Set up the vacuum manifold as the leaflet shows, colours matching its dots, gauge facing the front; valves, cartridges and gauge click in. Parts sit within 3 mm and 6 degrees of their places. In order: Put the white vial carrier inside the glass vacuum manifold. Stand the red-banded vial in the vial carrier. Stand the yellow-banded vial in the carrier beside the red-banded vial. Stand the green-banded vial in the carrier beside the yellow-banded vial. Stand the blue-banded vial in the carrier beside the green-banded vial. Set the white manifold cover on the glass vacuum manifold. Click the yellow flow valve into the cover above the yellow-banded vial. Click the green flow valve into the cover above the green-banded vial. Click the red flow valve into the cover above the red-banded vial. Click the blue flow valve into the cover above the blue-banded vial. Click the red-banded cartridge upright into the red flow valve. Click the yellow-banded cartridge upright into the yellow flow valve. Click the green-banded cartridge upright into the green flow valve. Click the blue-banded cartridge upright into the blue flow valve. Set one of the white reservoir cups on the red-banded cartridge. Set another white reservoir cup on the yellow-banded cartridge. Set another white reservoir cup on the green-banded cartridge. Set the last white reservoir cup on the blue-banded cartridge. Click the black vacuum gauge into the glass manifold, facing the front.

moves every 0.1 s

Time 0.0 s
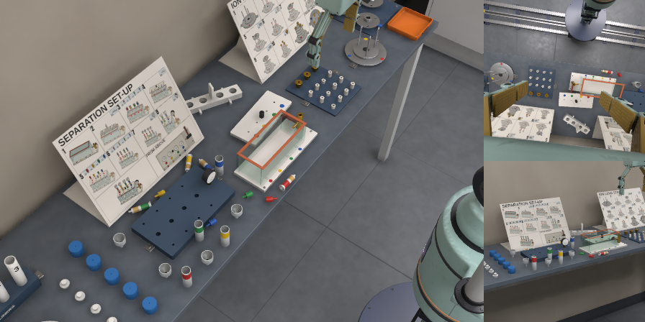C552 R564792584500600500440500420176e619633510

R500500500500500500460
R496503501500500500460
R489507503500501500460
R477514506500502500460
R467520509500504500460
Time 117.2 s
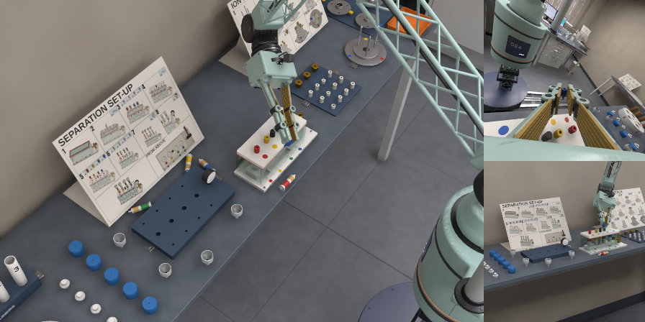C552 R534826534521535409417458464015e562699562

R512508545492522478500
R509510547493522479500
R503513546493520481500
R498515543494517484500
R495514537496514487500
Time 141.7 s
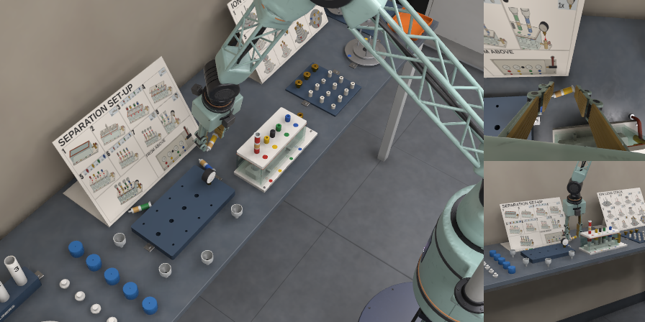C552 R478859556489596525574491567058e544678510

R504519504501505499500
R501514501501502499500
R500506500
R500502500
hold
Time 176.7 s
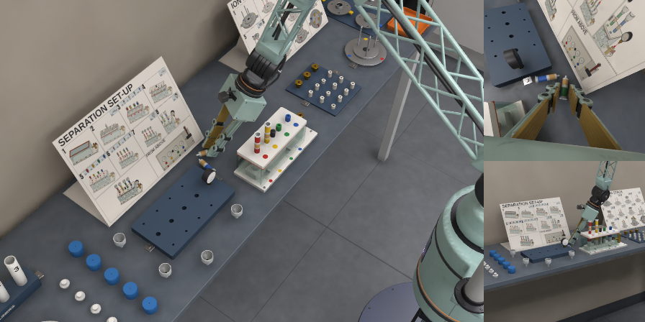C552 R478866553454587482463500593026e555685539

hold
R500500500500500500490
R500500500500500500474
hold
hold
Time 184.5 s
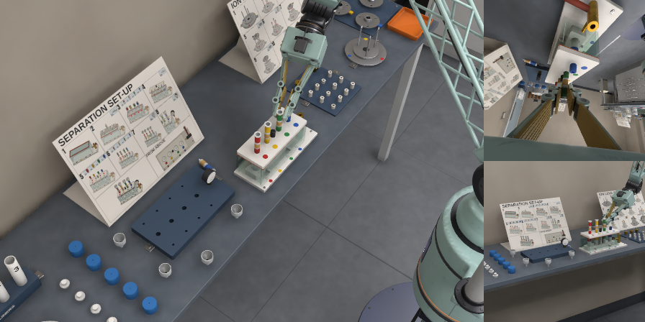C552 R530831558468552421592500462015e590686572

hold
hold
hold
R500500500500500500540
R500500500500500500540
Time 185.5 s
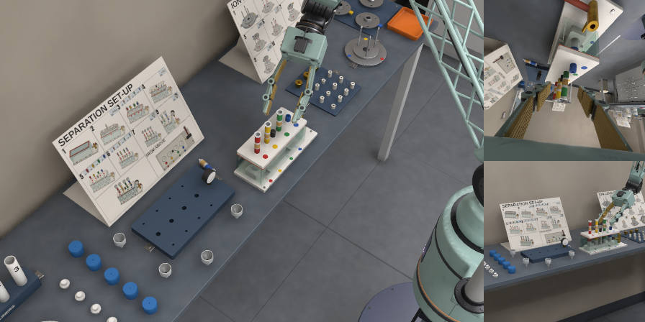C552 R530831558468552421592500462076e590686572

hold
R500498502
R502492505
R503483509501500500500
R504475512502501499500
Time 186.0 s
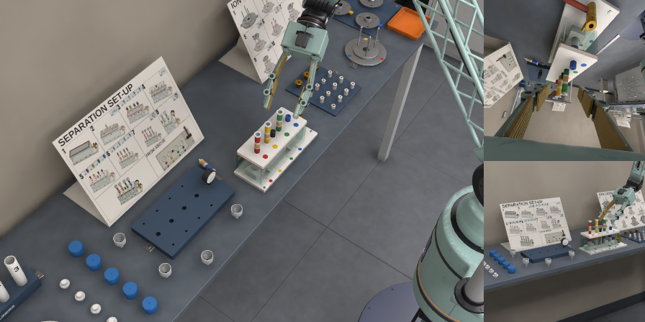C552 R531826561468553422592500462077e591684571

R500473511504502497500
R490476504505502496500
R475482494507503494500
R460488485510504492500
R451492479513506490500
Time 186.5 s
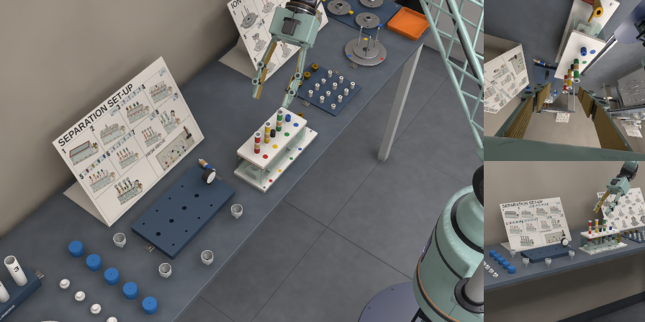C552 R522816560469564429590496457077e591672558

R446496477515507488500
R445500477517508487500
R447505478518508487500
R449510478519509487500
R453522480519509487500
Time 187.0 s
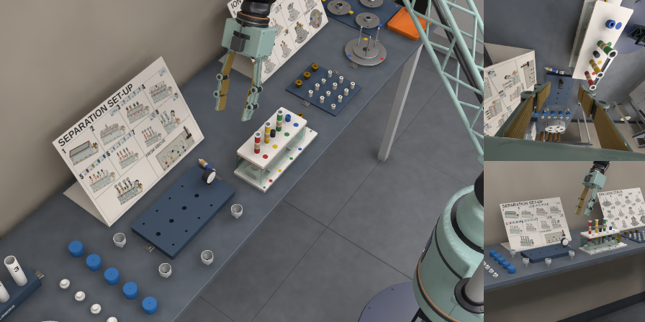C552 R493818548482588456581488442077e576663532

R456534482520509487500
R463548485520509487500
R471557488520509488500
R479559491517507490500
R484555493514506492500
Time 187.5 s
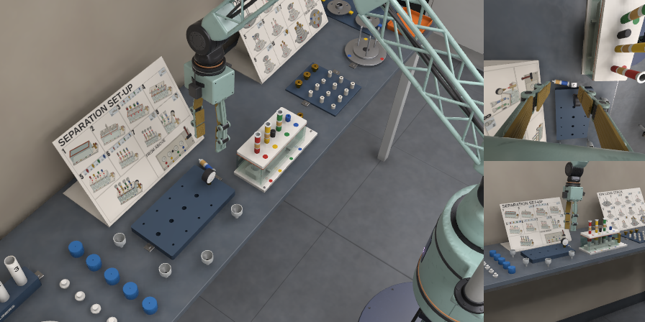C552 R477843541500599485570489429077e552673517

R490548496511504494500
R496540497508503496500
R500529499505502499500
R501520500503501500500
R501510500
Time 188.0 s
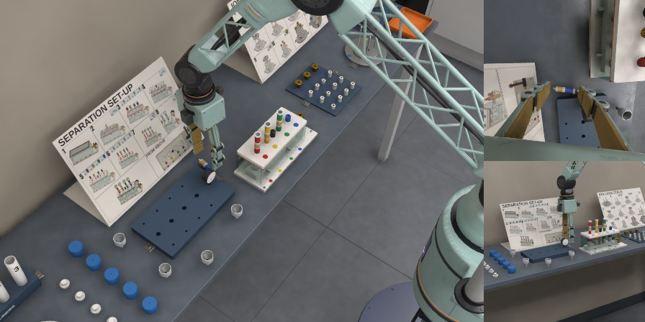C552 R475860540506600495566492425077e540685514

hold
hold
hold
R500508500
R501514500500500501500
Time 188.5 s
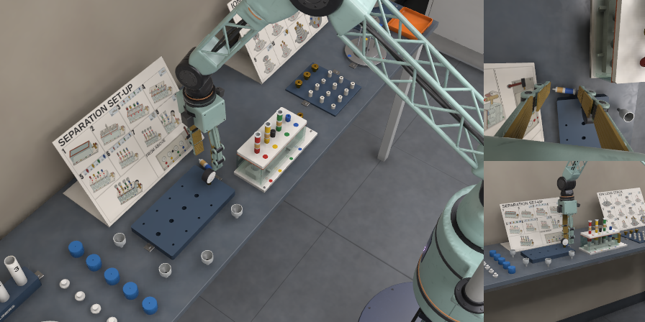C552 R475861540505600495566493425077e539685514

R501516500
R501512499
hold
R500503500
hold
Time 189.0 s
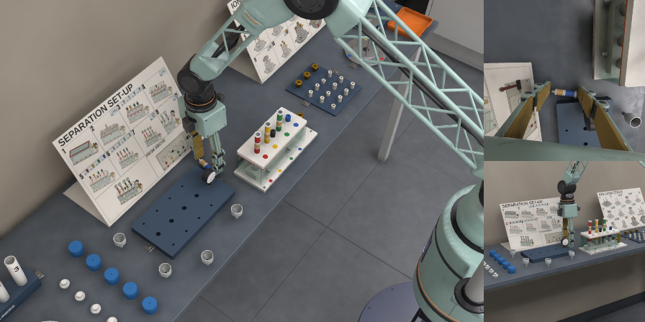C552 R476866540505600495566493425077e537688515

hold
R500500500500499500486
hold
R500500500500500500500
hold
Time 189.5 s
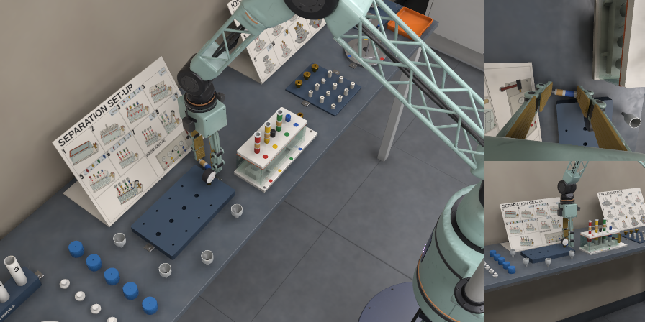C552 R476866540505600495566493426066e537688515

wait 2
R500499500
R500493500
R500486500500501500500
R500485503500507500500
R499490508500513500500
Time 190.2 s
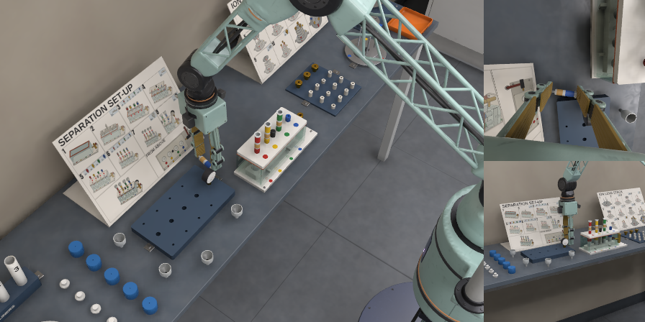C552 R476861541504600495563494423066e539685514

R499498512499518500500
R499502513499520500500
R499507512500519500500
R499509508500515500500
R500511504501509500500
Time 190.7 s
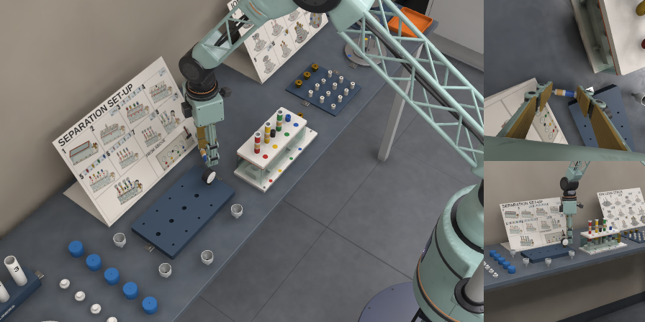C552 R475863546503600493536493407066e540687519

R500511501501504500500
R500506500
R499502500
hold
hold
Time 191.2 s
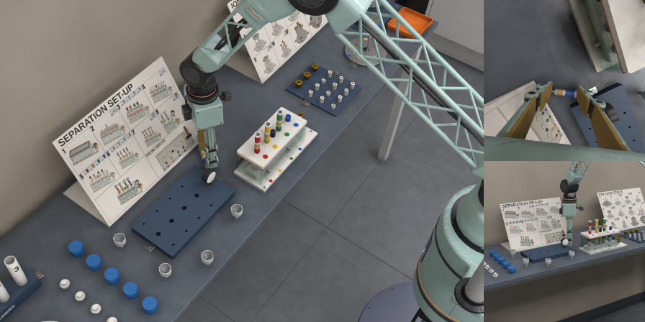C552 R475866547503600494533493406066e539689519

R500500500500500500510
hold
hold
hold
R500499500
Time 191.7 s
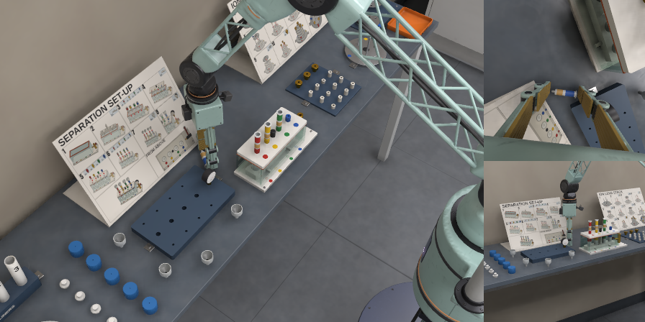C552 R475866547503600494533493406076e539689519

R500492500
R500485500500501500500
R500484501500505501500
R500489501501511501500
R500492500502519501500
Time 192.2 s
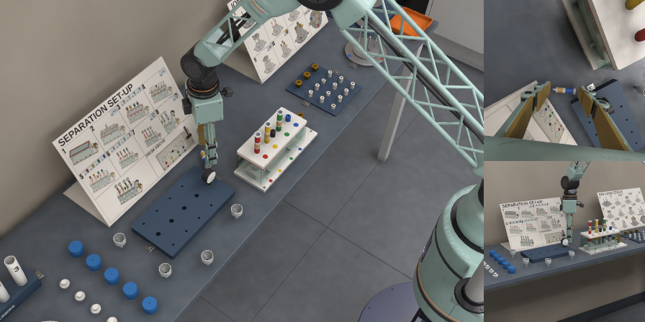C552 R475860547501600494525494403076e542685518

R499492499502525502500
R500493499503529503500
R499494500503532503500
R499493498503533503500
R498494499503533503500
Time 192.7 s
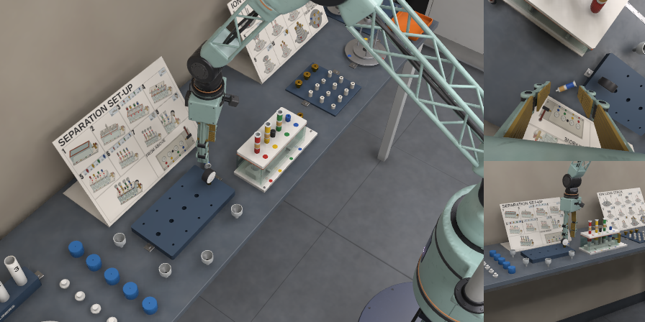C552 R474856546495600500474499404076e545679514

R498497498503532503500
R497500498503531502500
R497503497503530502500
R498504498503529502500
R499506499503528502500
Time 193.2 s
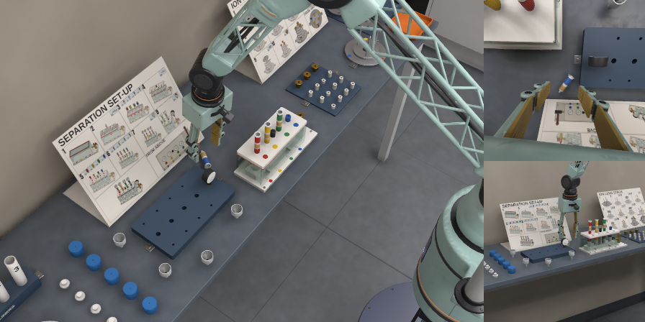C552 R473856545493599508430501428076e544678510

R499506500503526502500
R500506499503522502500
R500505499503518502500
R500503500502513502500
R499503500501509501500
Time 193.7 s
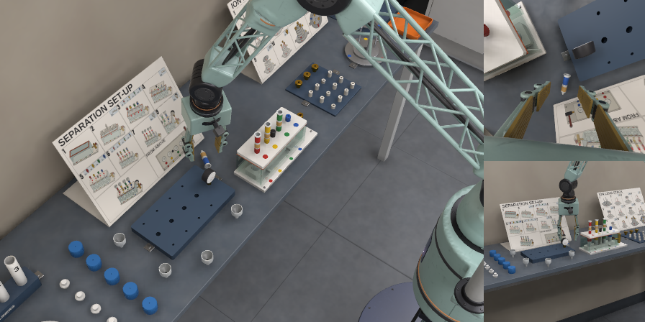C552 R473859545494599516407500464076e541679507

R500502500500505500500
hold
hold
hold
hold
R500500500500500500460
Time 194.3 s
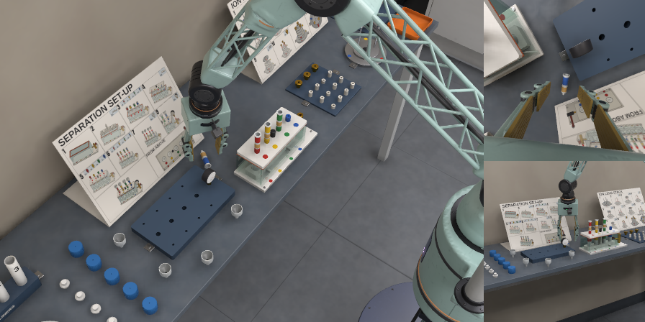C552 R473860545495599516405500468076e541680507

R500500500500500500460
R500500500500500500460
R500500500500500500460
R500500500500500500469
hold
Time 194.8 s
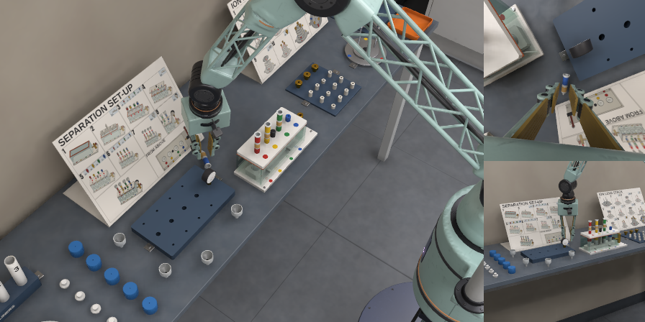C552 R473860545495599516405500468026e541680507

hold
hold
R500502500
R499509501
R499516501
R499517502
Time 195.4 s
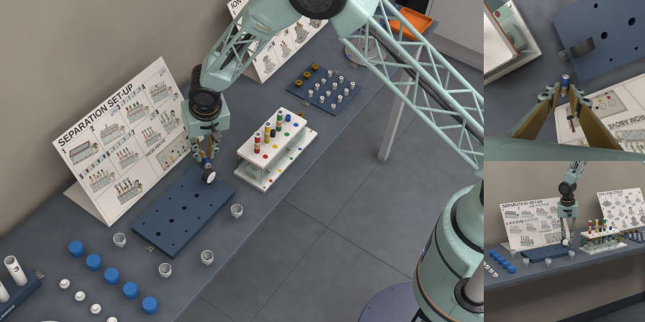C552 R473864545495599516405500468026e539682507

R500512501
R500506501
hold
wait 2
R500500500500500500475
hold
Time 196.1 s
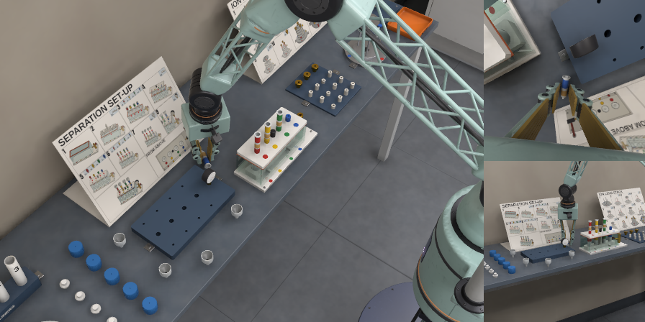C552 R473866546495599516405500468025e538684508

hold
hold
hold
hold
hold
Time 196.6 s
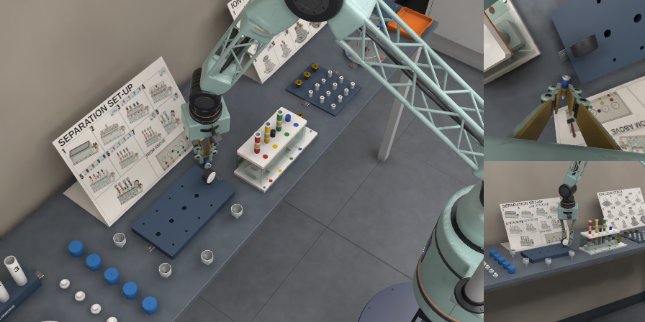C552 R473866546495599516405500468015e538684508

R500494500
R500485500499500500500
R500473503495502500500
R500464507490504500500
R500458513484505500500
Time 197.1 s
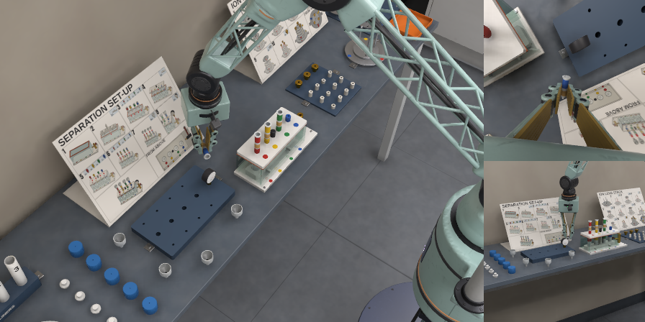C552 R473854547495600508404497471015e543679510

R499455517480506500500
R499456521477508501500
R505457523474509501500
R514459526471509502500
R526467527469510502500
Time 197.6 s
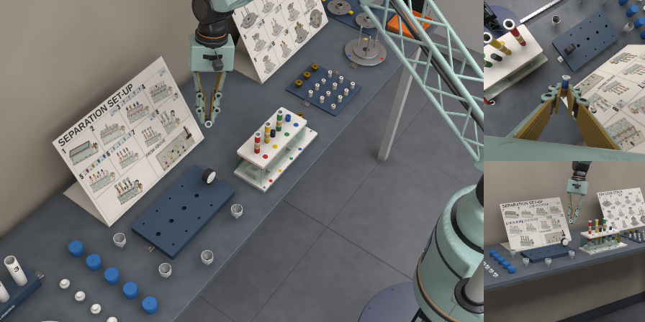C552 R477832559492595470401488489015e556676529

R537476526468511502500
R545487523468511501500
R550495519467511501500
R552499517466511501500
R555500514467510501500
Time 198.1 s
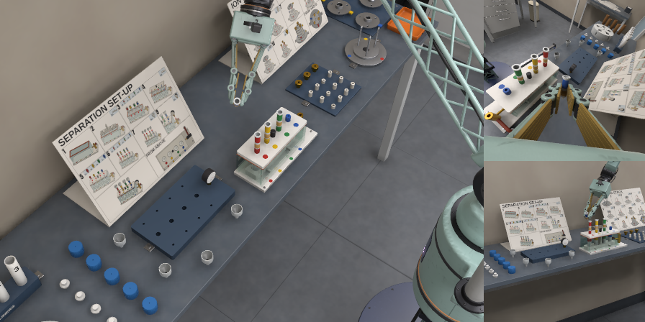C552 R501827569479567429402486516015e571687560

R558502510468510501500
R559504504470509501500
R556505498473508501500
R550506494477506500500
R543506492482504499500
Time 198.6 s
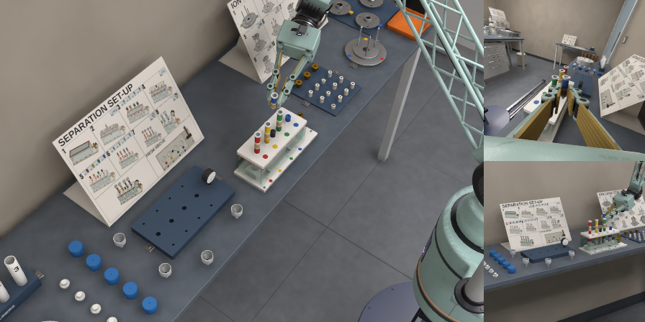C552 R528829569464530412407496537015e589704585

R534505493488502499500
R524504494493500500500
R515503496496499500500
R507502498
hold
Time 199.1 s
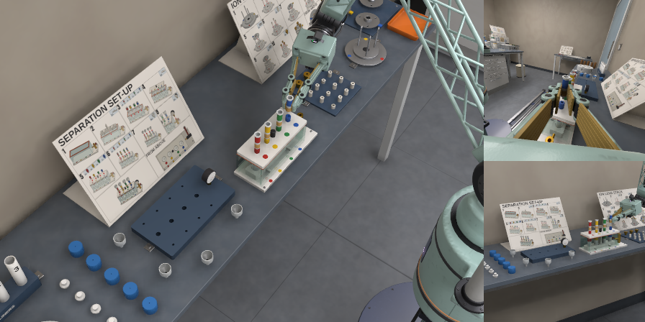C552 R537830567462521410408499538015e595710591

hold
hold
R500502501499500499500
R501504501
R501507501
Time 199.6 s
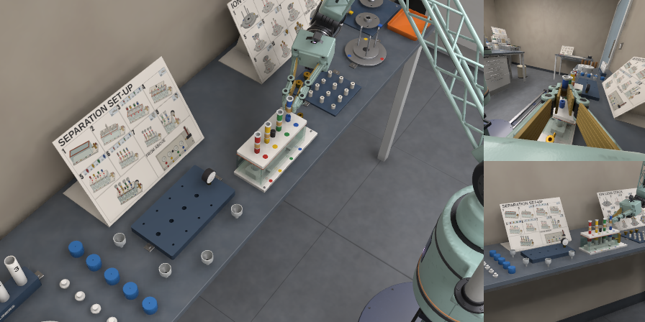C552 R537831567463521409407501538015e594711591

R500508501499500500500
R500508500
R500506500
hold
R500502500
